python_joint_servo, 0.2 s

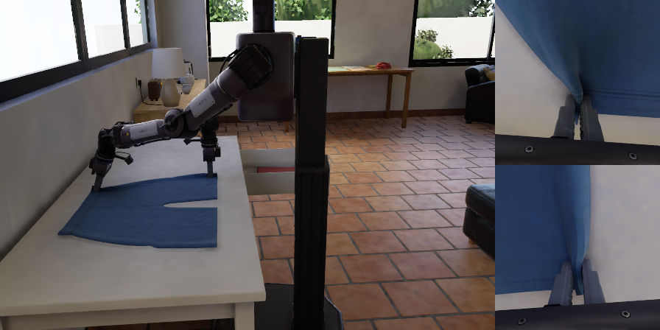R joints 54 55 -91 122 -72 -34 -38, 292 -186 189, 1 0 -100, 18 -98 0, 11. L joints 49 -13 -29 30 0 -63 41, 689 8 192, 34 6 -94, -18 98 0, 6. Torso joints 760. Base. Camera -72 1441 771, 12 -94 -31, -99 -12 -2
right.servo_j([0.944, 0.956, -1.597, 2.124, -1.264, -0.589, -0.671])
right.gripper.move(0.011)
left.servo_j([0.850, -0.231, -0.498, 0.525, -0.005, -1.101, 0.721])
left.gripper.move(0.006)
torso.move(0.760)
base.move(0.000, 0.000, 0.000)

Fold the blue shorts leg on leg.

right.servo_j([0.942, 0.938, -1.600, 2.115, -1.271, -0.591, -0.658])
right.gripper.move(0.006)
left.servo_j([0.844, -0.223, -0.498, 0.528, -0.007, -1.102, 0.718])
